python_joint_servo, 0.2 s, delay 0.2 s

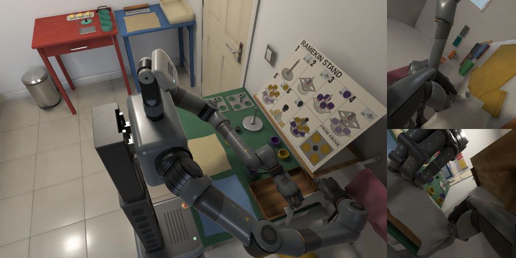R joints 46 63 -55 54 -37 67 56, 652 -312 171, 41 24 -88, -5 97 24, 0, tips 17 47 120, 24 58 125, 6 57 124, -13 52 121. L joints 52 5 -69 82 37 -23 -1, 499 -320 163, 29 -47 -83, -3 86 -50, 0, tips 16 -46 120, 24 -57 125, 6 -57 124, -13 -52 121. Torso joints 721. Base. Camera 5 -607 1148, 18 62 -77, 95 -30 -1
right.servo_j([0.798, 1.100, -0.953, 0.940, -0.645, 1.162, 0.984])
right.gripper.move(0.000)
right.move_thumb(0.017, 0.047, 0.120)
right.move_index(0.024, 0.058, 0.125)
right.move_middle(0.006, 0.057, 0.124)
right.move_ring(-0.013, 0.052, 0.121)
left.servo_j([0.915, 0.096, -1.201, 1.432, 0.648, -0.406, -0.010])
left.gripper.move(0.000)
left.move_thumb(0.016, -0.046, 0.120)
left.move_index(0.024, -0.057, 0.125)
left.move_middle(0.006, -0.057, 0.124)
left.move_ring(-0.013, -0.052, 0.121)
torso.move(0.721)
base.move(0.000, 0.000, 0.000)

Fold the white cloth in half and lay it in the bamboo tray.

right.servo_j([0.805, 1.114, -0.983, 0.971, -0.712, 1.103, 0.991])
right.move_thumb(0.021, 0.066, 0.110)
right.move_index(0.023, 0.039, 0.117)
right.move_middle(0.006, 0.051, 0.120)
left.servo_j([0.994, 0.071, -1.242, 1.372, 0.744, -0.460, -0.025])
left.move_thumb(0.021, -0.067, 0.110)
left.move_index(0.022, -0.039, 0.117)
left.move_middle(0.006, -0.050, 0.121)
left.move_ring(-0.013, -0.053, 0.120)
